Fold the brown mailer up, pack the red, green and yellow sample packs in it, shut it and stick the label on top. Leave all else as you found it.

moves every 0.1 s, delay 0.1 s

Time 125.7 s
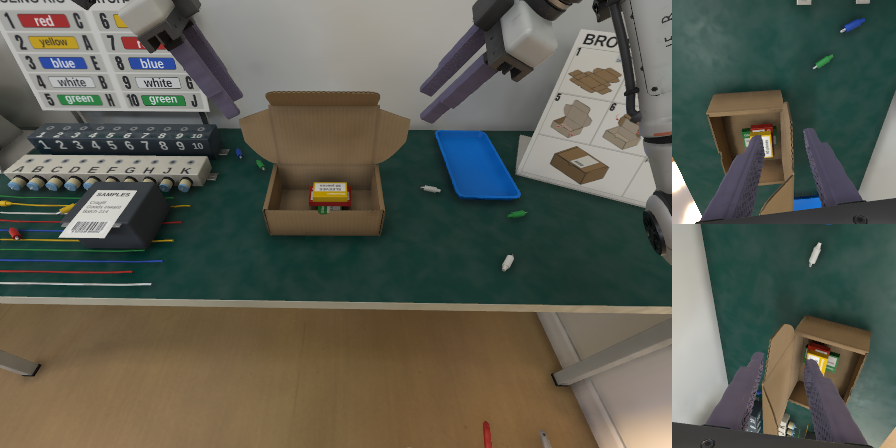C548 R534558366461586531490530405044e590552300 L454562372538592509489495599044e412517295 E497549

R495513512483504499500e478470511
R497506507492502500500
R499502502
hold
hold
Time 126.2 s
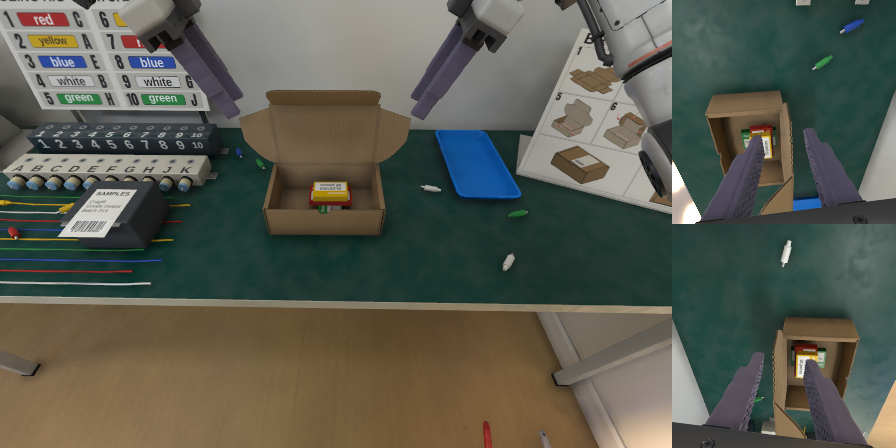C548 R532562371463592510485504401044e581539305 L454562373537592509489494599044e412517295 E497549

hold
hold
hold
R500500499
hold
hold
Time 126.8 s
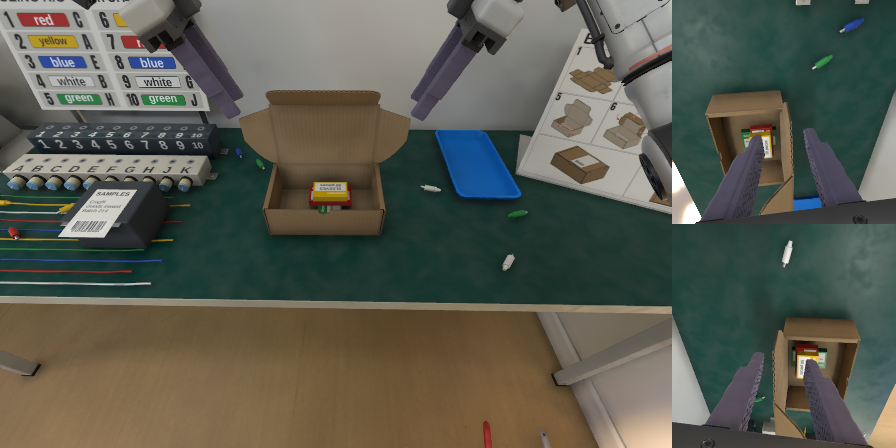C548 R532562371463592511484505401044e582539305 L455562373537592509489494599044e412517295 E497549

hold
R492514503502497500500e504504498 L504514500501501500500
R486528506504495500486e504512498 L508528501503502500486
R486532506e500516499 L509532502
R489526504501499500460 L509526502501500500460
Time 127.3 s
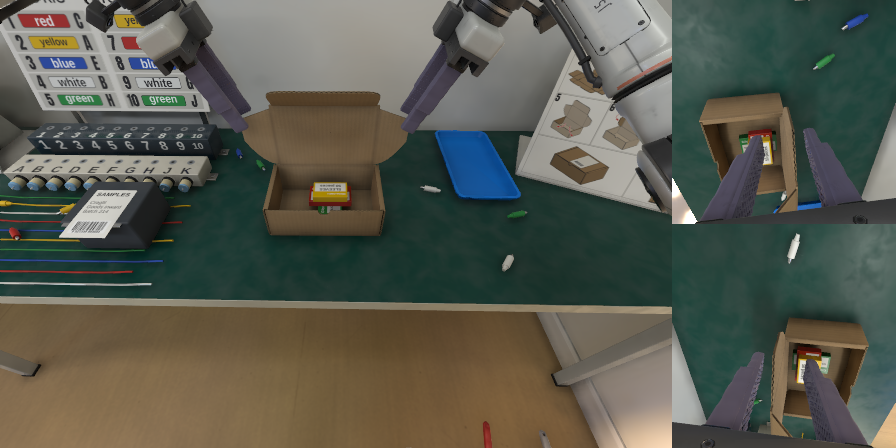C548 R528570373463592512489508401044e583542305 L457570373537592511491492599044e410520295 E497549

R493516502500499500460 L507515502500500500460
R497507501500500500464 L503507501500500500460
R499503500500502500500 L501502500501498500466
R499501498500505500500 L500501499500494500500
R499502496500513501500 L500501497500487499500
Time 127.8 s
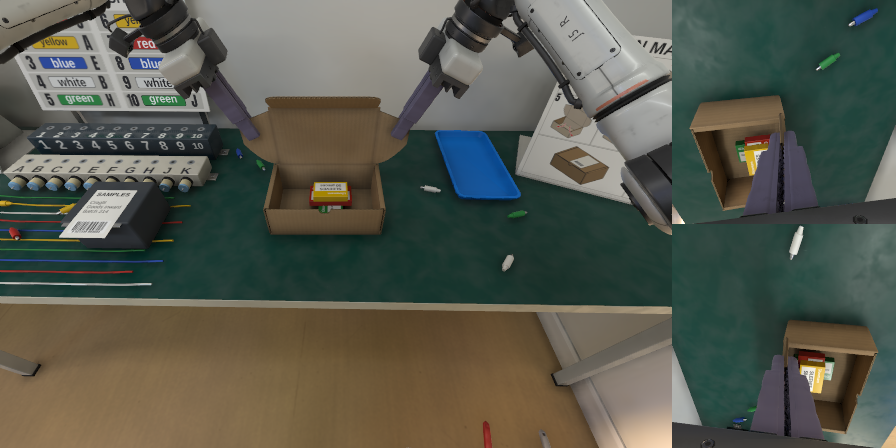C548 R526576373463592513487509401002e582546305 L459576373537592512488491599002e408523295 E497549

R498503493500522502500 L501502494500479498500
R497503492500528502500 L503502491500472498500
R495503492499531503500 L504502491499469498500e481487485
R494503492499533503500 L505502492499468497500e490483489
R493503493499534503500 L507502492499466497500
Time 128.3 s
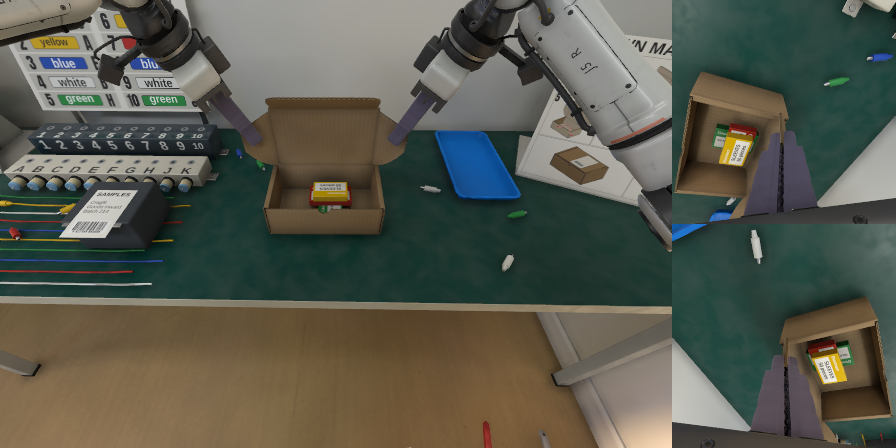C548 R524576369469590530444508418002e589552301 L461577370531590530445492583002e397520289 E497549

R492503493499534503500 L508502492498466497500
R491502494499534503500 L509501493498466497500
R490502495498534503500 L509501495498467497500
R490502496499532502500 L509501496498468498500
R491502498499529502500e483489508 L509501497499471498500
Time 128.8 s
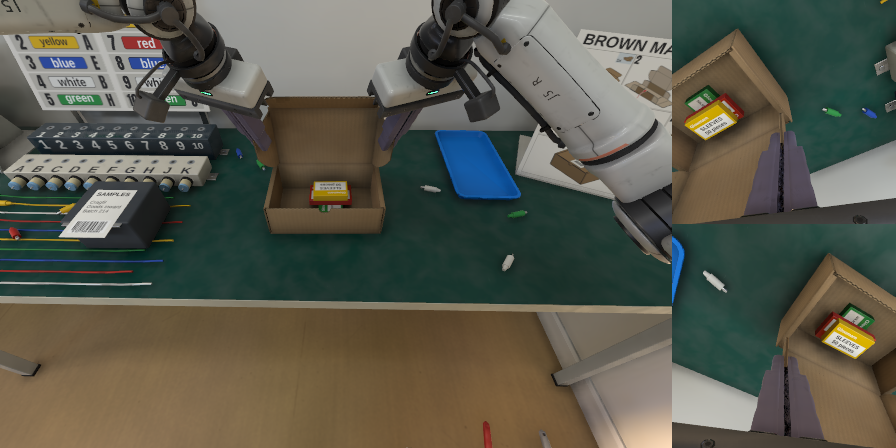C548 R520576366488589544405503468002e584554302 L465577366513589544406497533002e400510286 E497549

R492502499499525502500e488481507 L508501498499475498500
R494502499500519502500e493482505 L507502499500481498500
R496503498503513501500e496488503 L505502498502487499500
R498506495508507500500e507500498 L502505496507493499500
R500508493513502500500 L500507493512498500500
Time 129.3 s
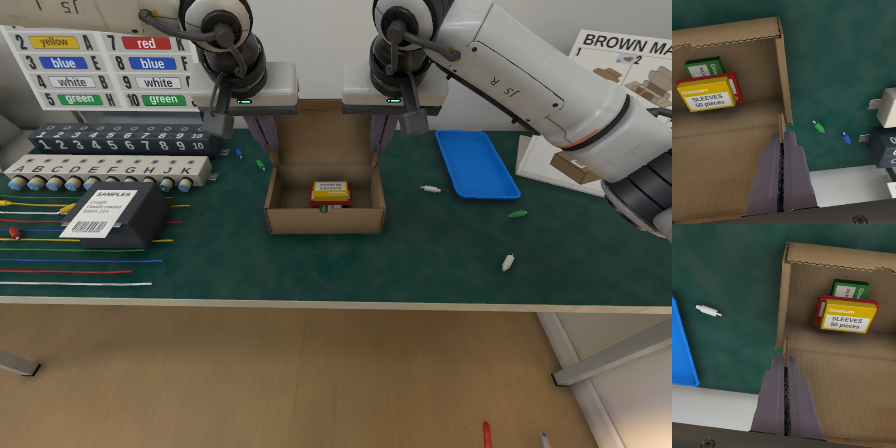C548 R516577365502587549400500505002e579547305 L468577365498587549400500496002e410504289 E497549

R501510490515499499500 L499509490515501501500
R501511491517498499500 L499510490516502501500
R501512490518498498500e517506492 L499511490517502501500
R501512490518499498500e515501494 L499512490517502501500
R501512492517499498500e511502495 L499512492516502501500
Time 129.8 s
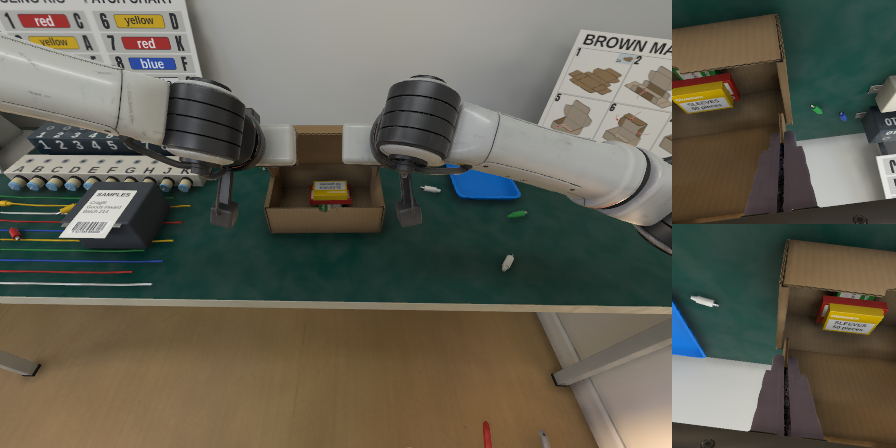C548 R516582360501565576400499502002e588553301 L468582360499565576400500499002e405504287 E497549

R501511494514499498500e507501497 L500511494514501501500
R501507496507499498500e503499499 L501507496507501500500
R501502499502500499500e500500500
Re499499501
R500501500
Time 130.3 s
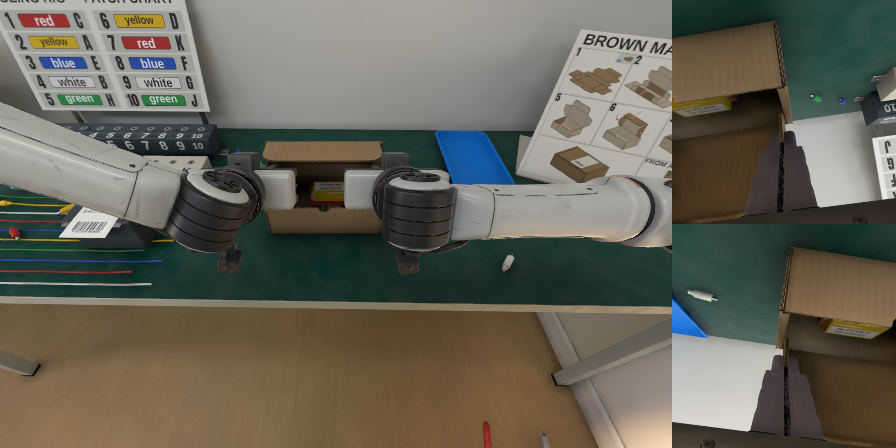C548 R517585358500551586400500500002e592554299 L468585358500550586400499501002e406510290 E497549

hold
R500501500499500499520
R502501500
R503501500
R503499498499501500500
R501496493e501491502
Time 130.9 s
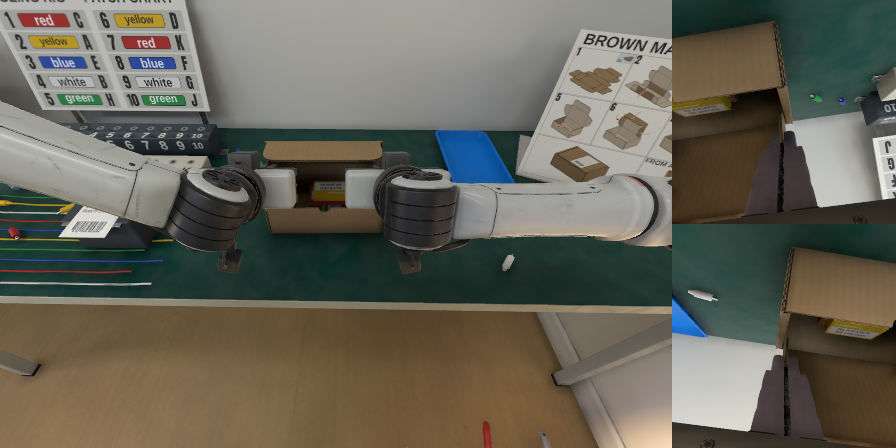C548 R517585357500551586400501500005e592553299 L468585358500550586400499501002e406510290 E497549

R500486479e498475505
R502480467e498463506
R516485475e512466497
R529492491499498499508e532480483 Le501498499
R524486502494488496500e546480470 Le502496500
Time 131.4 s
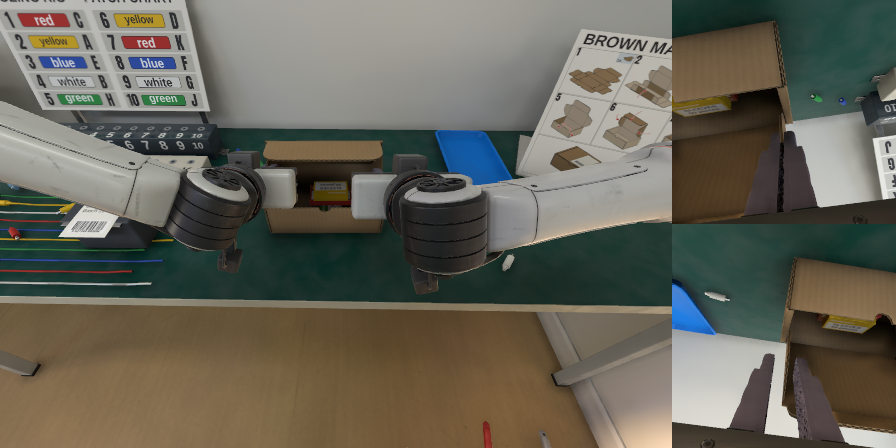C548 R520578347500551586400501500022e594540300 L468585358500550586400499501002e406509290 E497549

R510475505489476493528
R500470505487471492500
R496471505487470492500
R489475504487470492500
R483479503487469493513
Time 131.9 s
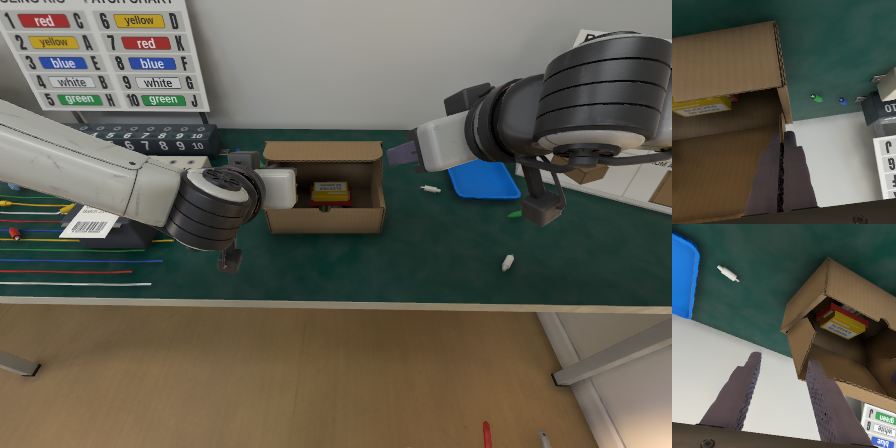C548 R526567349475567570409509460050e615529283 L468585358500551586400499501002e406509290 E497549

R478483502488469492500
R474487502488469492500
R465493502487469492500
R458498503488470492500
R456502503489472492500
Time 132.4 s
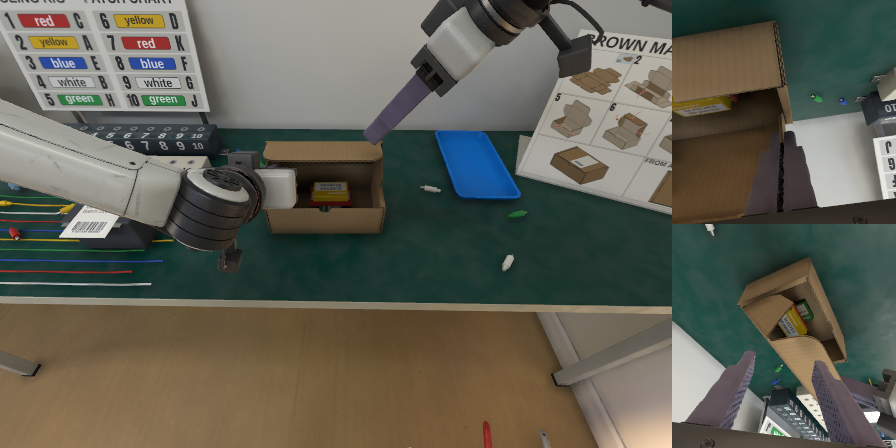C548 R512558351457585530448504415063e603523293 L468585358500551586400499501002e406509290 E497549

R458503504489473493500
R459508503490476494500
R459514501492479494500
R469518500495484495500
R483520500498492498500
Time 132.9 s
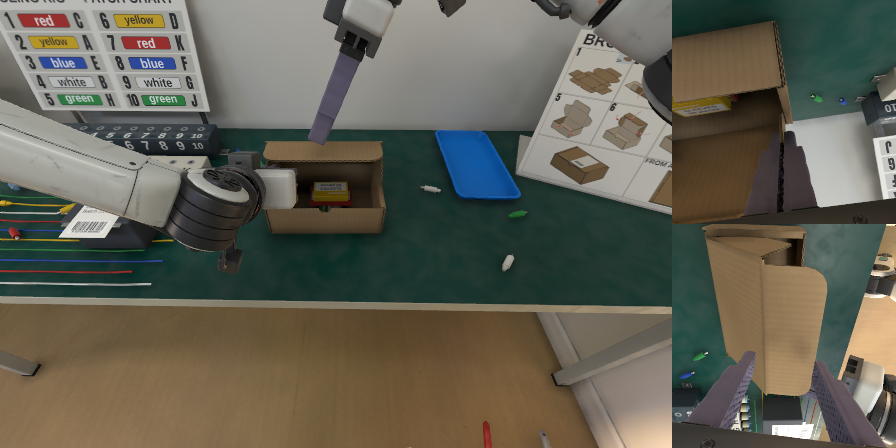C548 R489561351463592491494488401063e565521307 L468585358500551586400499501002e406509290 E497549

R495518502501498499500
R500514502503500500500
R500509501503500500500
hold
hold
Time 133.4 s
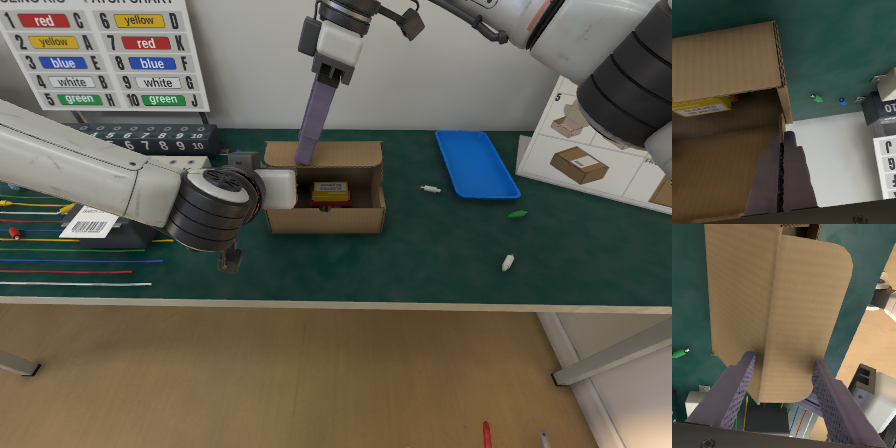C548 R484569351466593488502488401063e559524308 L468585358500551586400499501002e406509290 E497549

hold
hold
L499501500499500500518
L498501499
L498500497
L498497492
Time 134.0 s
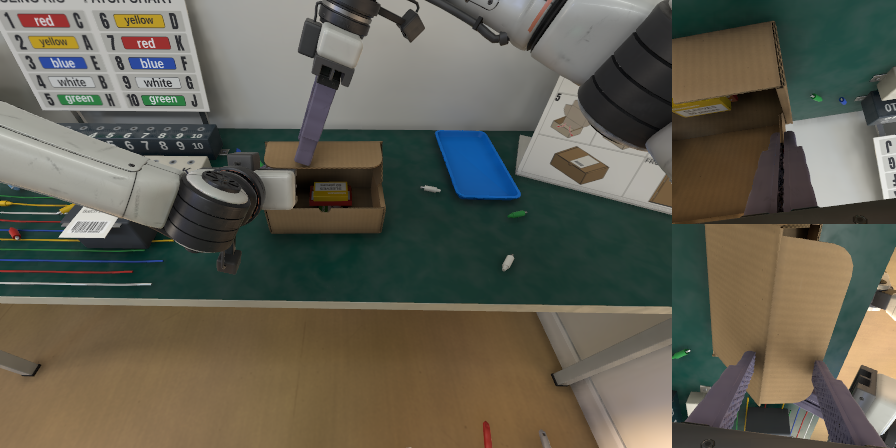C548 R485570351466593488502488401063e559524307 L468585357500550586400499501002e406509290 E497549

L499487478
L499478468e493483488
L494483475
L489493489498501499480
L488504503492507494500
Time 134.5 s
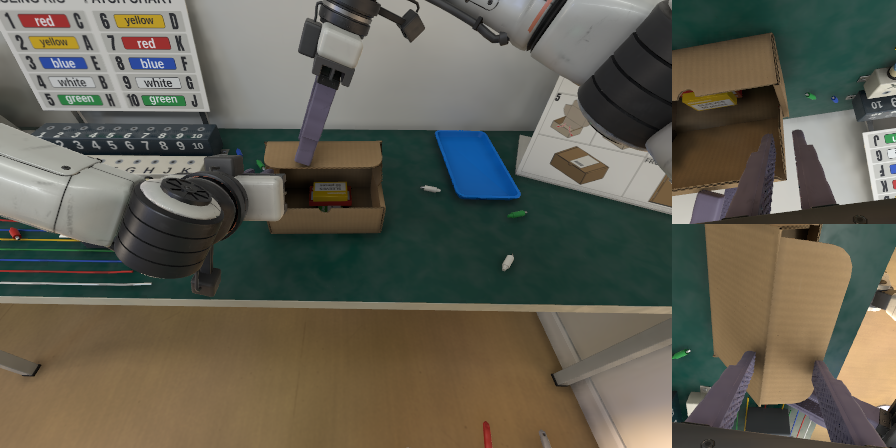C548 R485570351466593488502488401063e559524308 L466579346501551586400500501020e402504285 E497549

L490511510487513489500e444521467
L490513512484516486500e445530464
L492512513486516486500e460527470
L500514520492511491500e485522493
L507519526
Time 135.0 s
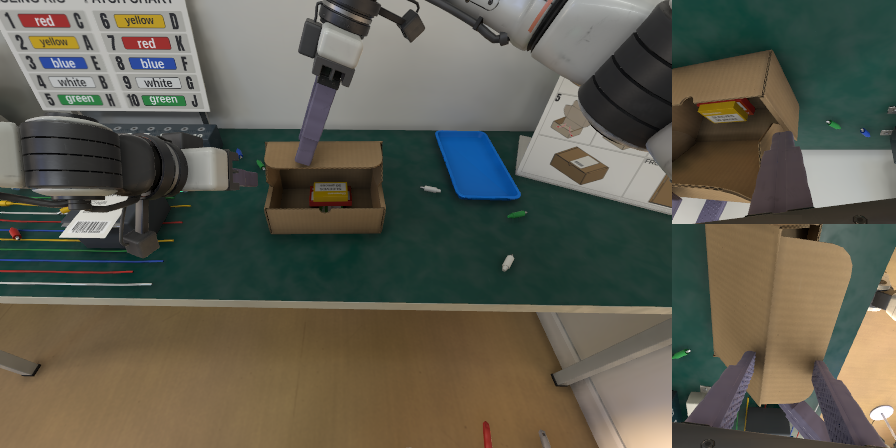C548 R485570351466593488502488401063e559524308 L461585352531566568405522522000e380514270 E497549

L509522521
L506519512
L502516505
L500513501
L499512500
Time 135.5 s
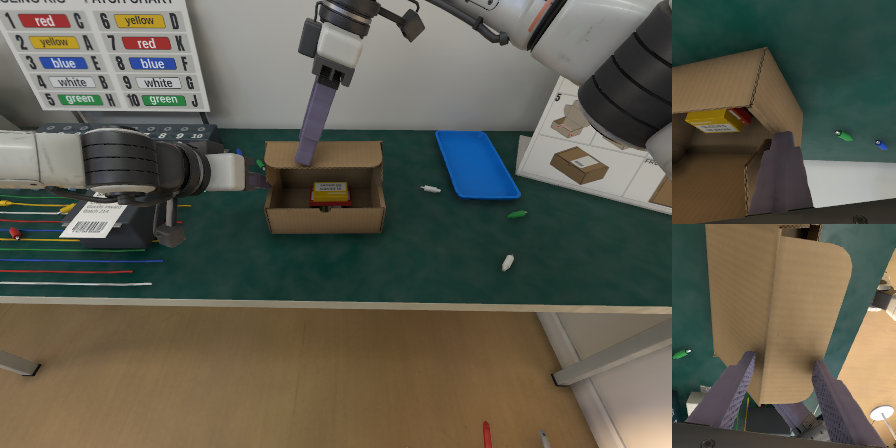C548 R485570352466593489502488401063e559524308 L464593360534566567406524524000e382521277 E497549

hold
hold
R500507499510500500500
R501512497519500500500
R502513496522500501497 L499511500498499501500
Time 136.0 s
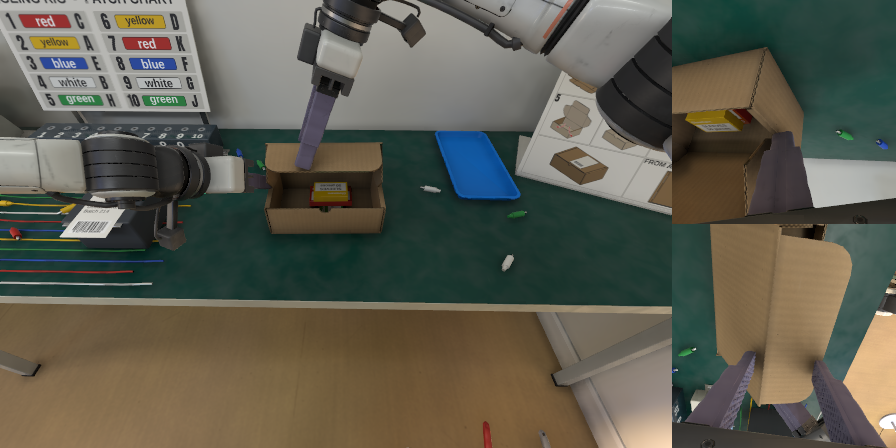C548 R485571351466594499502499400063e563524308 L464593360534565568406524525000e382523277 E497549

R501515499525500500500e534496493
R501517502528500500500
R500516505527500500492
R500515507524500500484
R500514509520500500500
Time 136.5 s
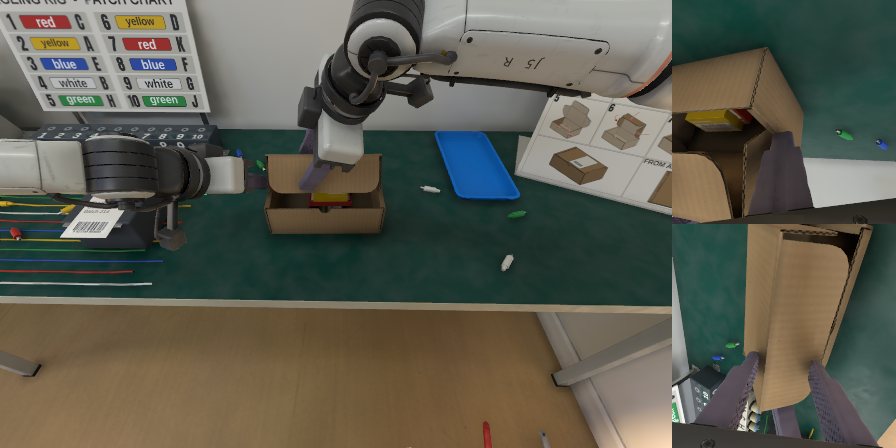C548 R485579351466583544501547412048e580523305 L464594360534565568406524524000e381523277 E497549

R500513510517500500496
R500512508514500500500
R500513503510500500497
R500513501506500500500
R500512500502500500496
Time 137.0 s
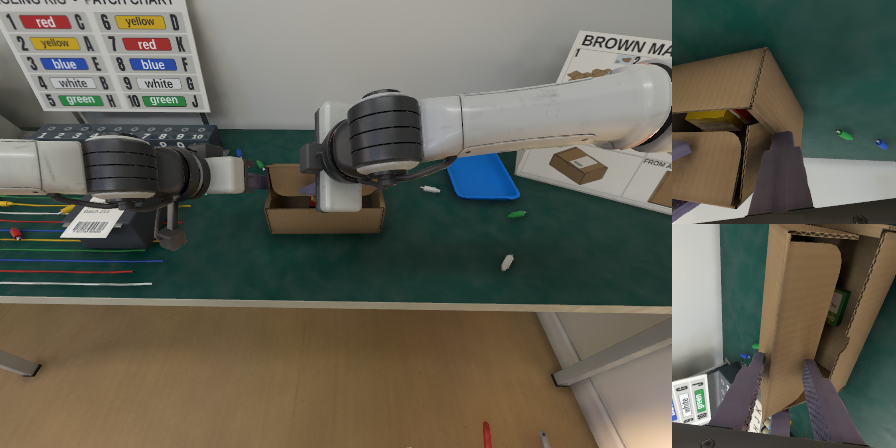C548 R485584352465568565501569428042e583528305 L464594360534565568406524524000e381523277 E497549

R501511498
R501511496498500499495
R501510495
R501510493500501499510
R500510489
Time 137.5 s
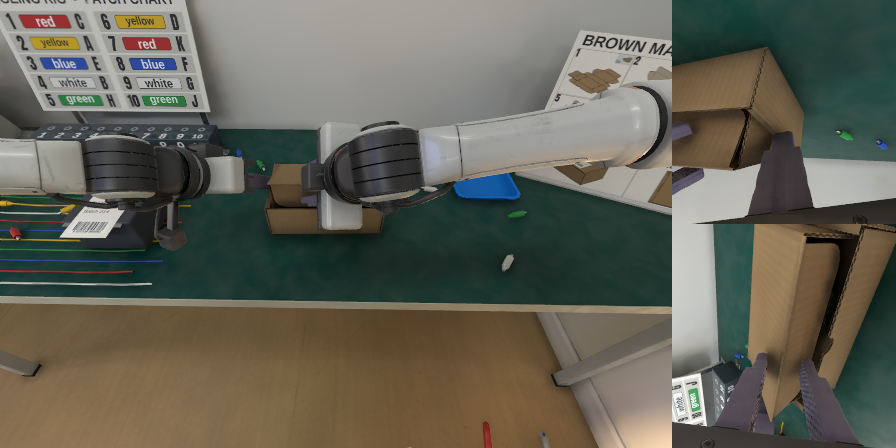C548 R485588349464567565501570429036e583531305 L464593360534565568406525524000e381523277 E497549

R500511486500500500500
R500515488
R500517493e498507501
R500517496e498507501
R500515499e498506501
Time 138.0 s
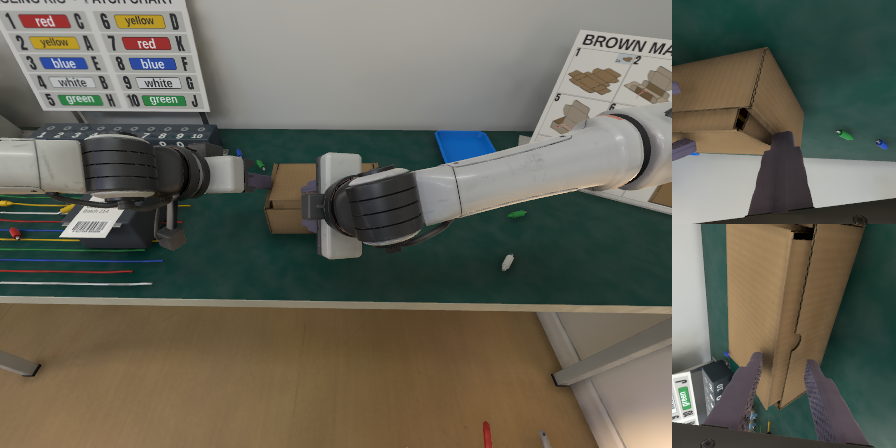C548 R485594344465566566501571430046e582534305 L464593360534565568406524524000e381523277 E497549

R500513500
R500510501
R500508502
hold
hold
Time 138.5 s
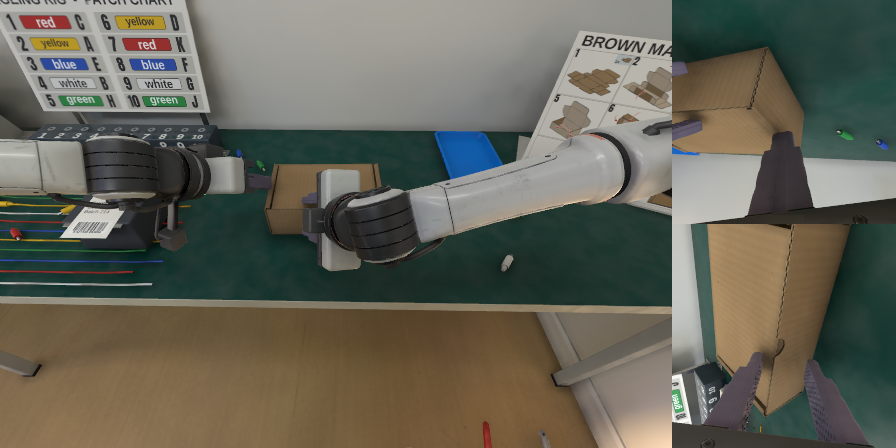C548 R485599343465566566501571430046e581538306 L464594360534565568406524524000e381523277 E497549

R502489500 L497498497e502489498
R506476501497500499460 L493487494497501503526e501479493
R518473510488500500460 L485484487494506509500e497477487
R529478519478500500460 L475489481491510515500e493482484
R534482527471500501500e526496488 L468497476489515520500e491490484
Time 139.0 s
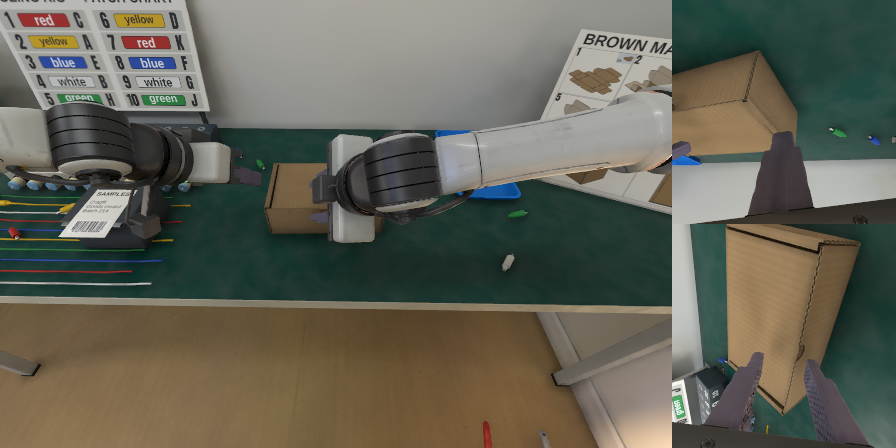C548 R491590346465574557501562421046e586530303 L459588355532572562406518528006e381516273 E497549

R535484528469500502461e512515496 L463501473489518522500e491492484
R533489522471499501500e498513502 L463503473492518520500e490494483
R528489518474499501500 L466502476495517517500e488499482
R524490517477499501500 L466502477497517516500e486509482
R516493512485499501500 L460502476500520518500
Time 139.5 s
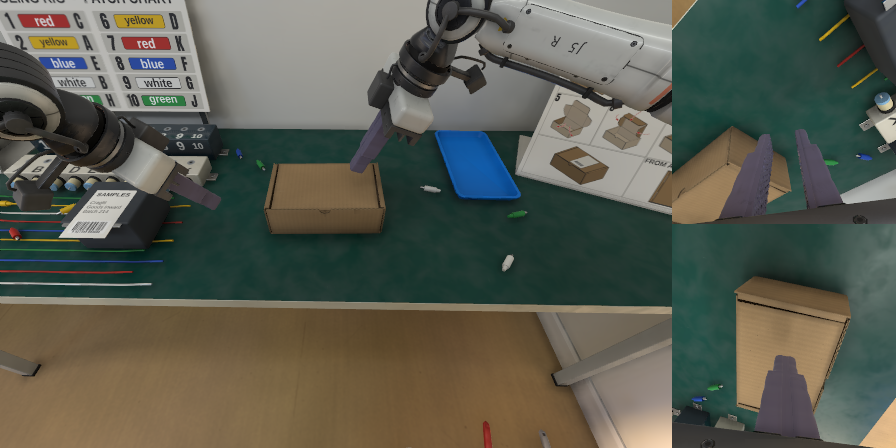C548 R508583359463592511501513401000e590532302 L440589342519588543418491556026e375513263 E497549

L452502472504524520500
L449500471508526519500e473532450
L450500473511526517500
L452501477515524516500
L456500481520523514500
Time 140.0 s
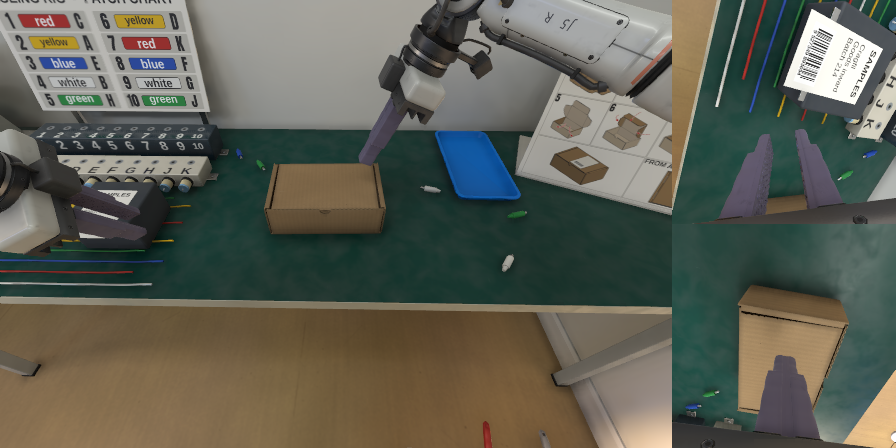C548 R511582360462593503502504400000e586531303 L415589327510586549458459581026e362528239 E497549

L460500484523522510500
L463500487524521508500e519547419
L470499490523517506500e523526434
L476498492521512504500e521509451
L479498494519510502500e518507464
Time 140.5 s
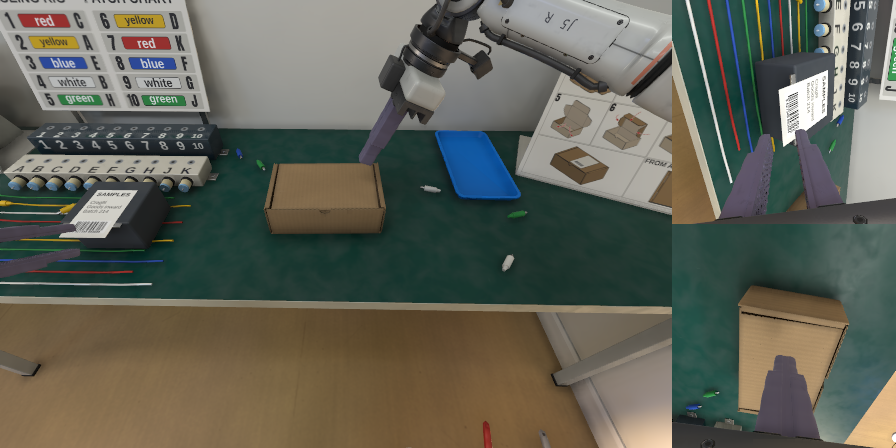C548 R511582361462593503502504400000e586531303 L396588320522561576495422563026e367553197 E497549

L485499496514507502500e513509480
R500500500 L493500499e505505493
hold
hold
hold
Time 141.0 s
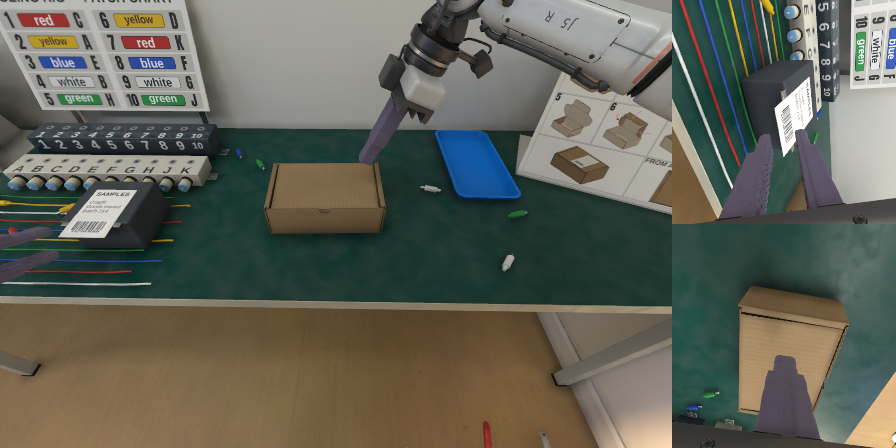C548 R511581361462593503502504400000e586531303 L390588319527548583501413550026e372556187 E497549

hold
L504507510
L508514521
L508514522
L505510517
L504506511
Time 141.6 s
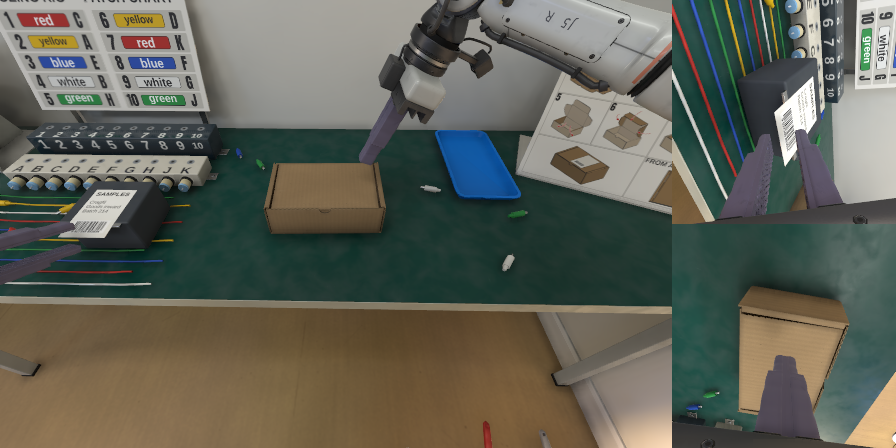C548 R511581361462593503502504400000e586531303 L393592325527548583501413550026e368552195 E497549

L502503507500500500474
L501499504
L500496501
L500494500
L500503498
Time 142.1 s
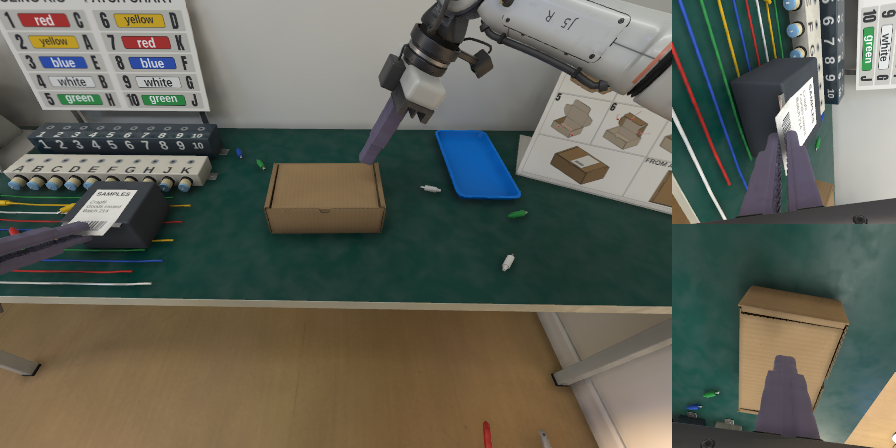C548 R511581361462593503502504400000e586531304 L394591330527546584502412548000e366551199 E497549

hold
hold
L500488497
L500472496
L500461496499500500500
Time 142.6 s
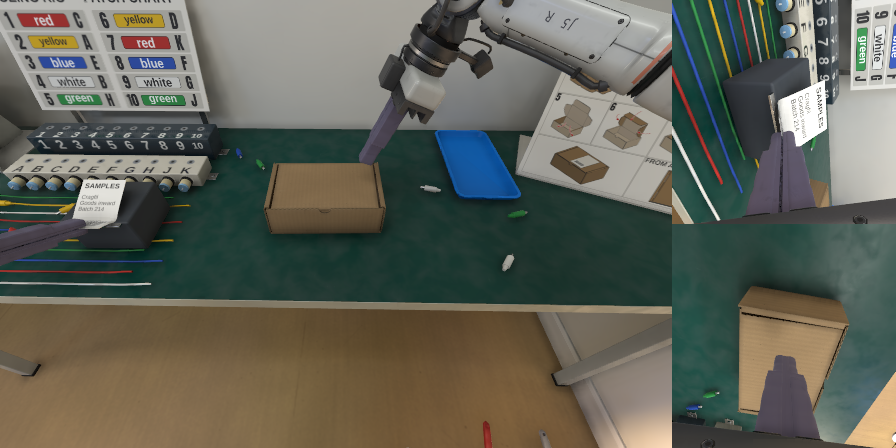C548 R511581361462593503502504400000e586531303 L394589329527548584501413549000e366551198 E497549

L505461496499500500500
L521471503497500501500e494494513
L539484512495500502500e488486533
L550493518494500502500e485479545
L555496519494500501500
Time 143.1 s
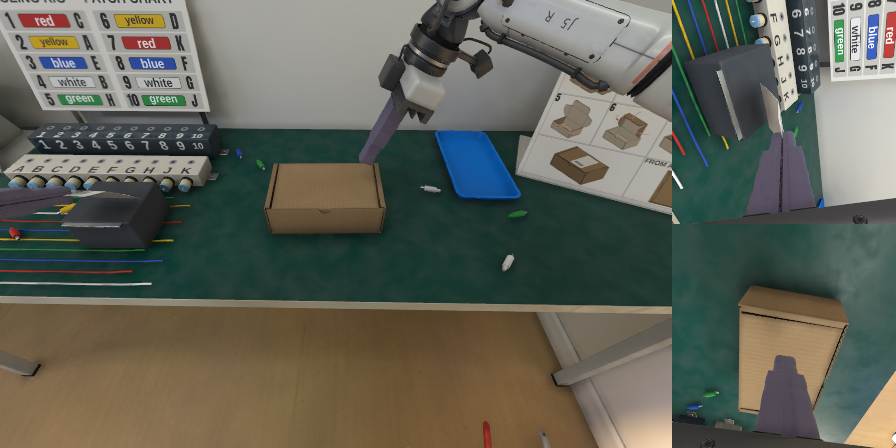C548 R511581361462593503502504400000e586531303 L403572330526553581502416554000e364547204 E497549

L558498519495499501500
L559499518497499501500
L559499517498499500500
L559500516498499499500e516470568
L559500516
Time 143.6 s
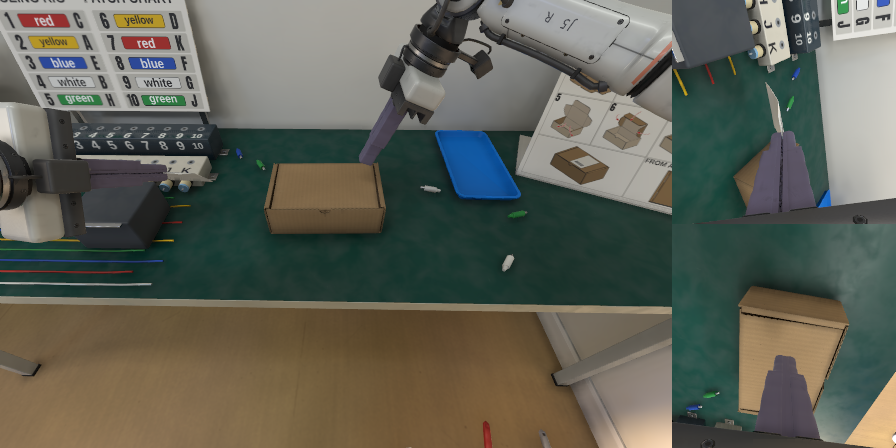C548 R511582361463593503502504400000e586531303 L434571340524560577504420561000e362532239 E497549

L559500515
L560501514501500499500
L560501514503500499500e544489557
L560501515504500499500e548492552
L560501515505500498500e551497546
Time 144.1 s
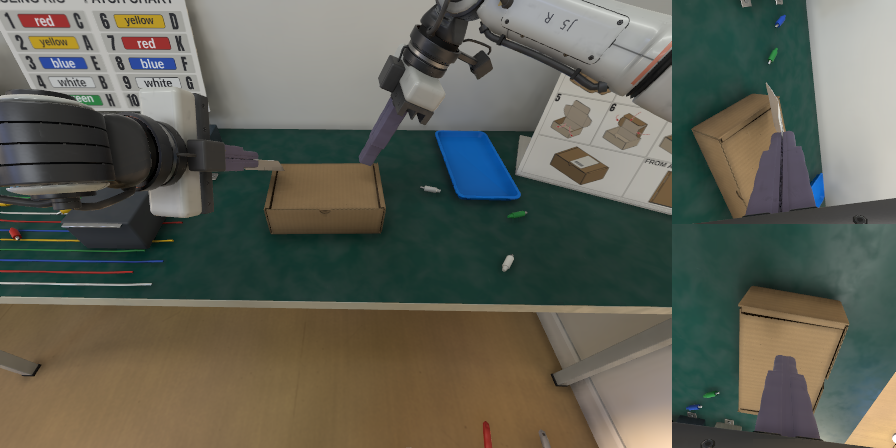C548 R511582361463593503502504400000e586531303 L467572349524559577503420560000e380521274 E497549

L560501514505500497500
L556501513505500498500
L535500508504500499500
L512500502
L499500500
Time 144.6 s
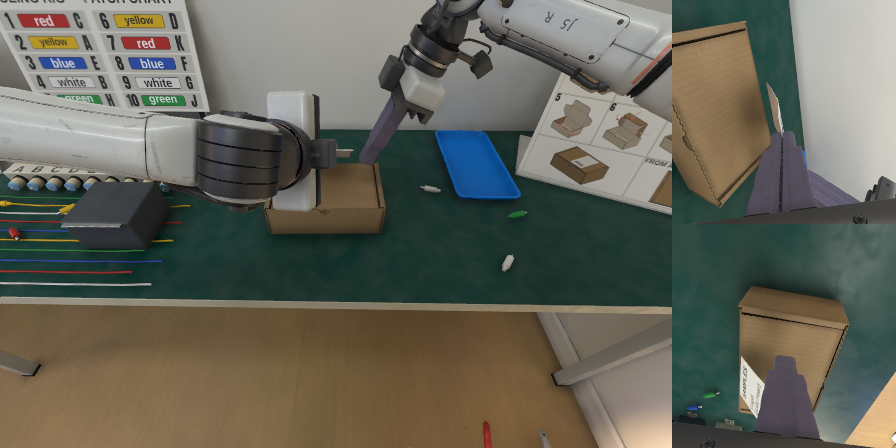C548 R511582361462593503502504400000e585531303 L496572356524552582500415553000e406522294 E497549

hold
hold
hold
L500507501499500500500
R501500501 L501514502498500500500
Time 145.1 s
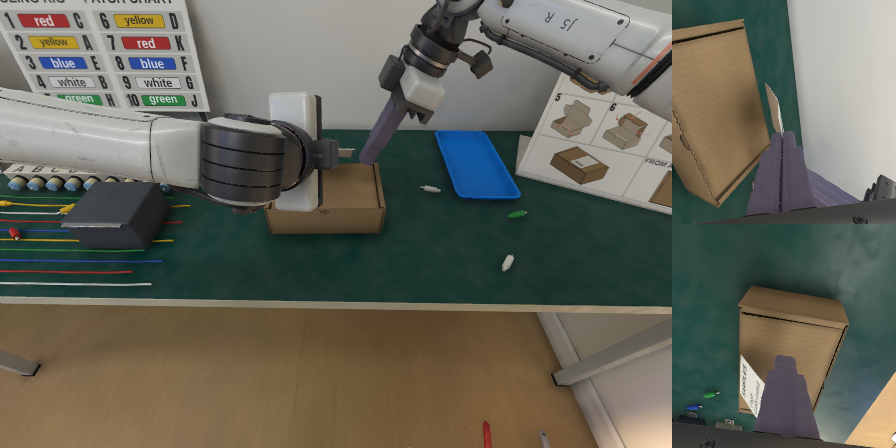C548 R511582361462593503502504400000e586531303 L496572356525551582500415553000e406523294 E497549

L501514501498500500500
R500500500 L500512499498500500500
R498500500 L500512494497500500500
R495500500 L500512491e501502501
R489502500 L500514490498500500500e501503501
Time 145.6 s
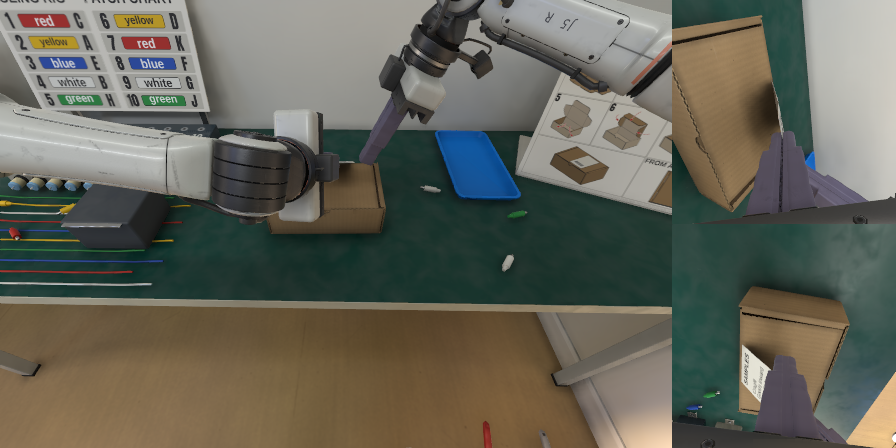C548 R511582361462593503502504400000e585531303 L496579355525555580500417556000e406526295 E497549

R482505500 L500516491497500500500e500506501
R474509500 L500517492e499507501
R470512499 L500517494498500500500
R474515499 L500515496497500500500
R481517500 L500511498
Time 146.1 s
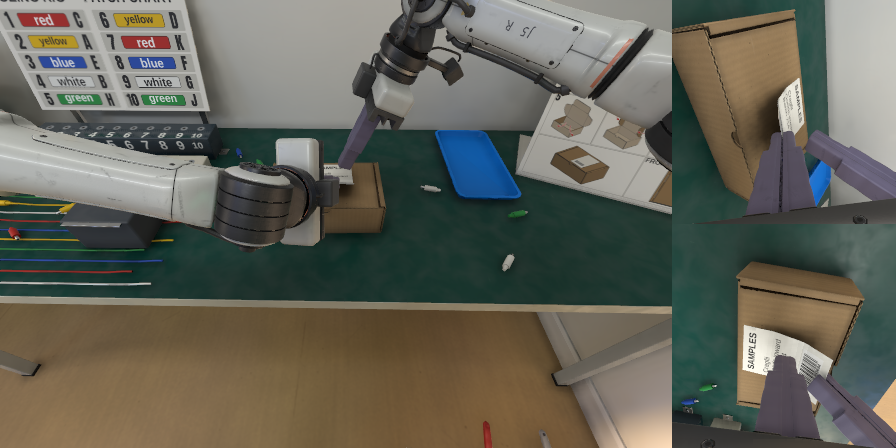C548 R500585361463593503502504400000e578532306 L496587351525558578500420560000e407529295 E497549

R488517500 L500507499499500500500
R493516500 L500503499499500500512
R497512500500500499500
R500509500500500498500 L500499500
R500505500500500498500 L500499500
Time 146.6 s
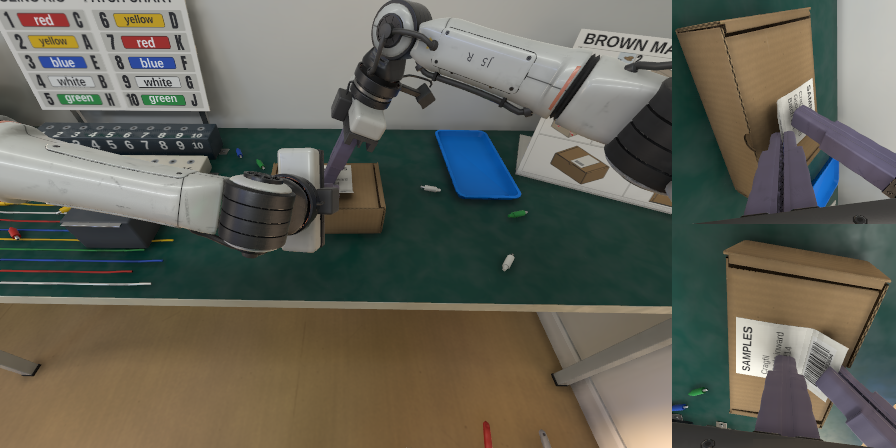C548 R493593361463593503502504400000e573536307 L496591350525560576500421562012e407530296 E497549

R500504500500501498500 L500499499
R500504500500501496500 L500498494
R500504500500500495520 L499498487
R500504500499500495500 L496496477
R500504500498500496540 L491494467500500500518
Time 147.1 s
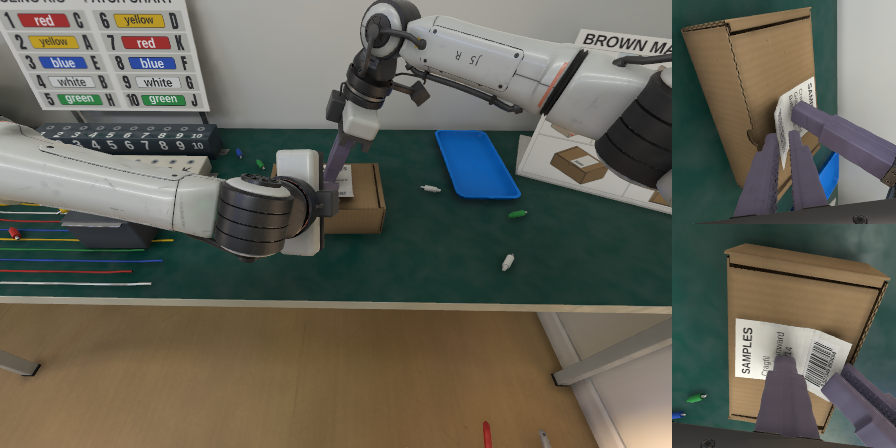C548 R493594361469595503501504400000e570535308 L496590347525560576500421562012e407530296 E497549

R500504500499500496540 L480488466
R500504502500500496540 L469484471e470487482
R500504502500500497534 L462483485e463486474
R500504501500500499530 L463485497e461489470
R500504501501500500500 L477491502
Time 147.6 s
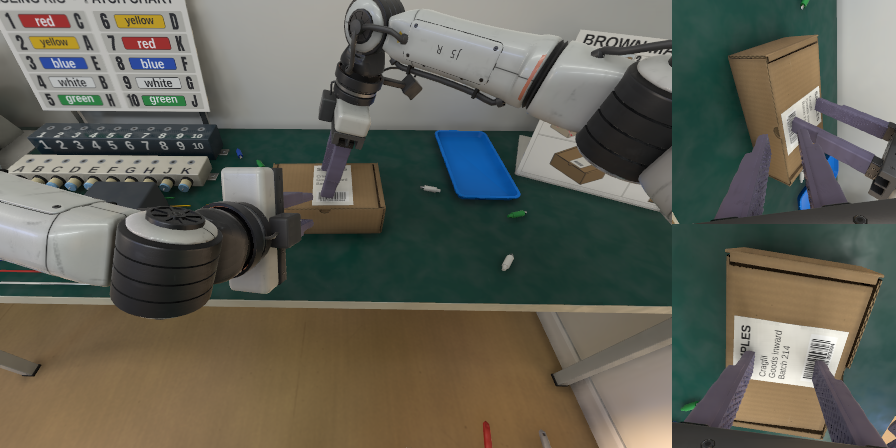C548 R493594361476597502501502400070e565533309 L484583332525559577500421561030e394526288 E497549

R501504500501500500500
R501504500503500500500 L500500501
R501505500504500500500
R500505500503500500500
hold
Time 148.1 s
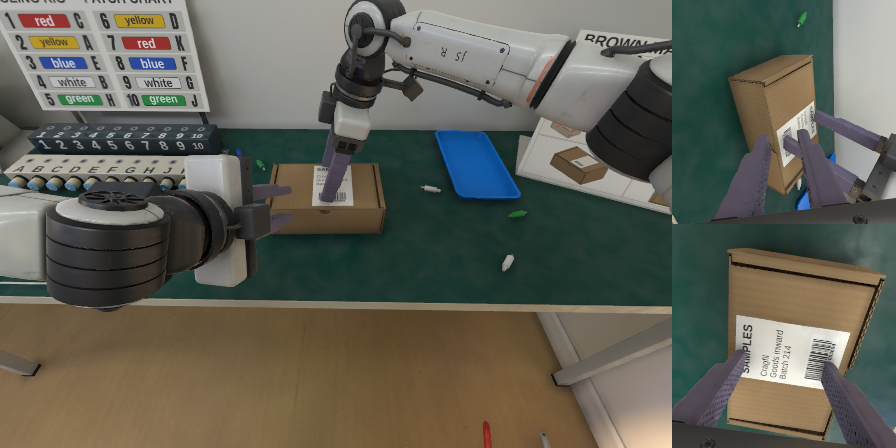C548 R493594361475597506501507400084e567533308 L478581332525559576500421561030e387525283 E497549

hold
hold
hold
R501494500
R502482499
R508472495
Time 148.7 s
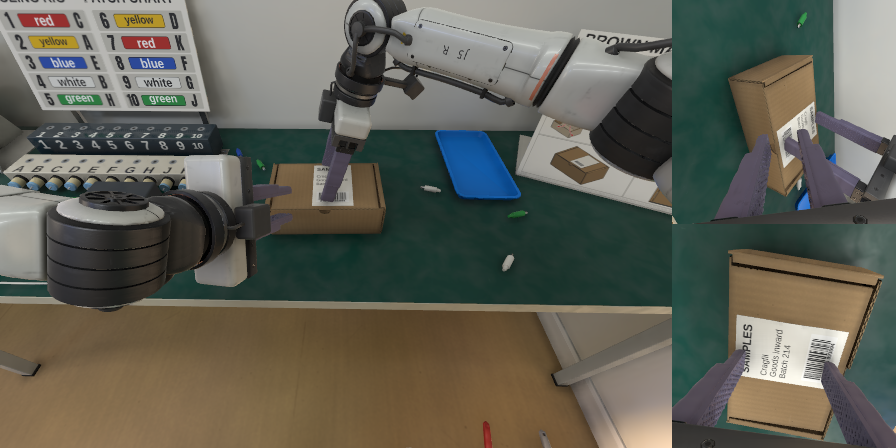C548 R493592360476597507501507400084e567532308 L478581332525560576500421562030e388524282 E497549

R517471489
R529474482
R537476476
R541476473
R539478474
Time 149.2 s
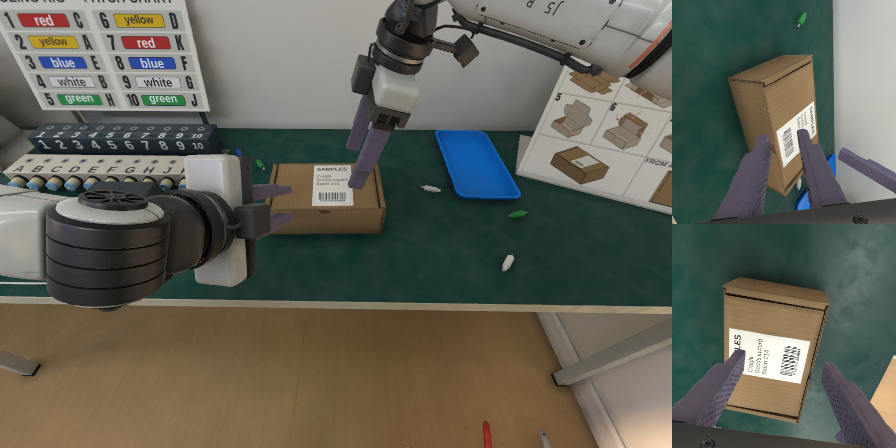C548 R507577351475597508501509400084e582526304 L478581332525560576500421562030e387524282 E497549

R524487484
R509496494
hold
hold
hold
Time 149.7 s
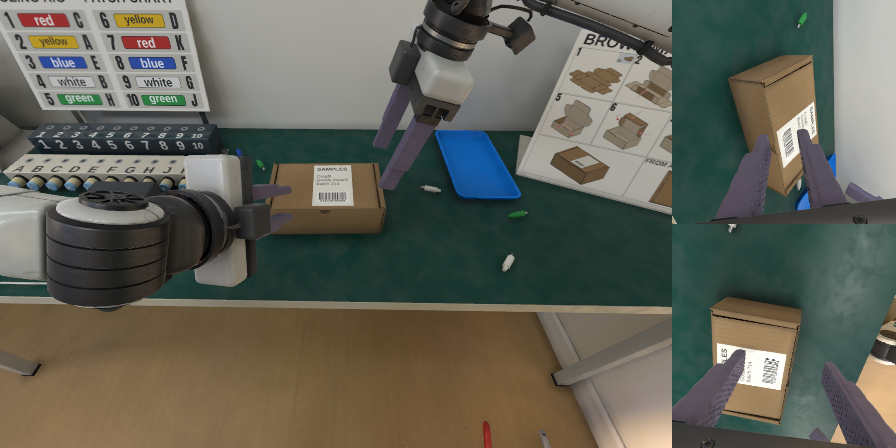C548 R516573346475597508501508400084e593524299 L478581332525560576500421562030e388524282 E497549

hold
hold
hold
hold
hold
